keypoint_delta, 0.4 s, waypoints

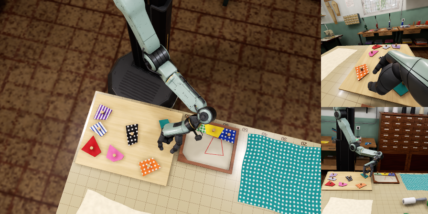R 40 1335 164, -20 74 -64, -96 0 29, 17, tips 19 31 148, 20 82 150, 8 52 89, -13 48 80. Camera 1411, 1 96 27, 100 -1 0

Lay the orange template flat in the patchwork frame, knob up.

R441513435455490501469490512i500500500m500500500r500500499
